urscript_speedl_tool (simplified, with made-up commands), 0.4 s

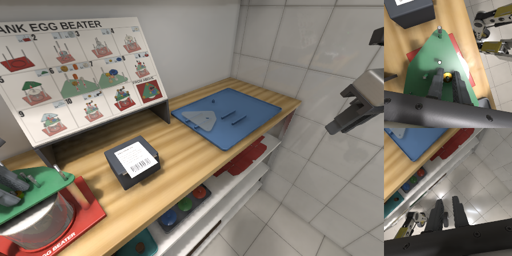R 290 190 256, -7 94 33, 98 0 20, 18. L -328 276 167, 31 95 6, 17 0 -99, 18. Base. Camera 418, 0 60 80, 100 0 0

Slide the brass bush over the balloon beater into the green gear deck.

right: speedl(in_tool([0.000, 0.000, 0.000, 0.00, 0.00, 0.00]), a=5)
right: rq_move(213)
left: speedl(in_tool([-0.001, 0.003, 0.000, 0.00, 0.00, 0.00]), a=5)
left: rq_move(184)
set_base([0.000, 0.000, 0.000])
